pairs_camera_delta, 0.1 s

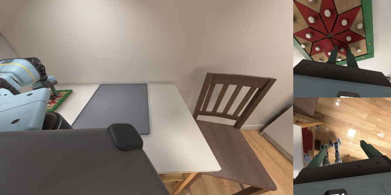R 349 235 -62, 0 80 60, 54 51 -67, 110. L -623 -12 652, 0 80 60, 43 -55 72, 27. Base. Head 57 37. Camera 426, 0 -80 -60

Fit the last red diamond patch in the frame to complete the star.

R: position x=+0 y=+0 z=+0 | L: position x=+4 y=-15 z=-11 | base forward=+0 left=+0 turn_left=+0.0
